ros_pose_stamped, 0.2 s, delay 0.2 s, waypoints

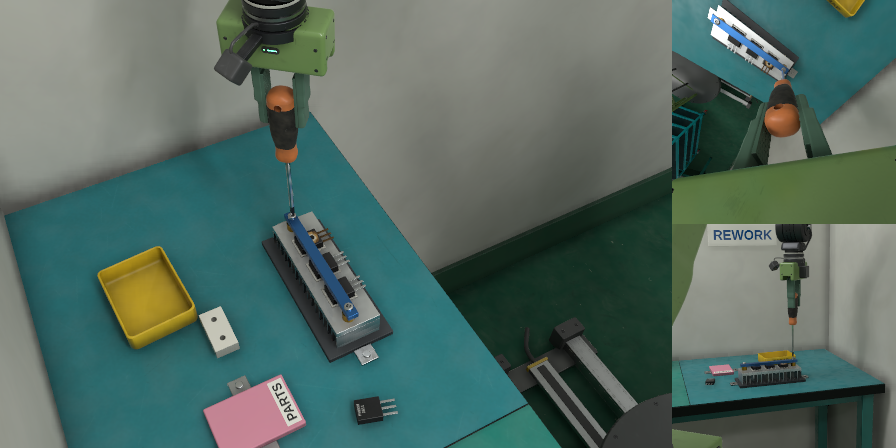R 792 -61 230, 0 0 -100, 100 -7 0, 31. Base. Camera 625 533 769, 12 -64 -76, -99 -17 -1
pose: {position: {x: 0.7923, y: -0.0609, z: 0.2300}, orientation: {x: -0.730, y: -0.683, z: 0.001, w: 0.001}}
gripper: {position: 0.0308}
base: {forward: 0.0000, left: 0.0000, turn_left: 0.000}

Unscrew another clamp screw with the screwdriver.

pose: {position: {x: 0.7910, y: -0.0612, z: 0.2232}, orientation: {x: -0.857, y: -0.516, z: 0.001, w: 0.001}}
gripper: {position: 0.0000}
base: {forward: -0.0002, left: 0.0003, turn_left: 0.000}
